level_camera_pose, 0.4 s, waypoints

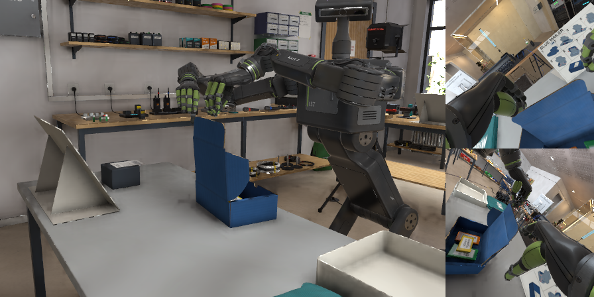R -98 138 1244, 2 91 -41, 8 -41 -91, 96, tips 15 -10 124, 21 103 125, 4 103 126, -13 103 122, -27 99 105. L -27 103 1045, -31 94 -14, 84 34 42, 0, tips 15 -37 125, 21 -50 125, 4 -50 125, -12 -51 122, -28 -53 109. Base. Camera 1202, 0 20 98, 100 -1 0
R475534561502591459508459409096t500500500i500500500m500500500r500500500l500500500 L493526511469594486584534542000t500500500i500500500m500500500r500500500l500500500 B500500500

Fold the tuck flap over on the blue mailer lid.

R476534561t500500501l499503498 L495530512t503470487i499515494m500507496l500499500
